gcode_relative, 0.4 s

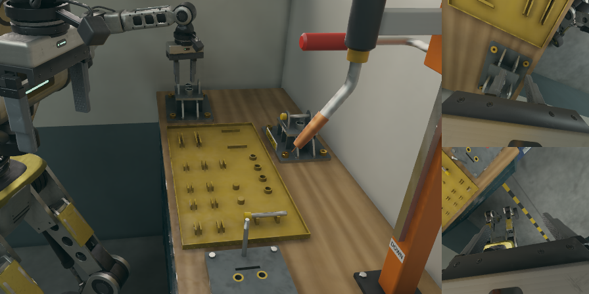R 350 -257 395, 0 0 -100, 0 -100 0, 110. L 231 552 149, 0 1 -100, -81 -58 0, 40. Base. Camera 683 -681 653, -22 84 -50, 96 27 4

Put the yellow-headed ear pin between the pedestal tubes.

T2 G91 G1 X67.8 Y-98.0 Z0.4 A-0.1 B-0.1 C19.3 S39.8
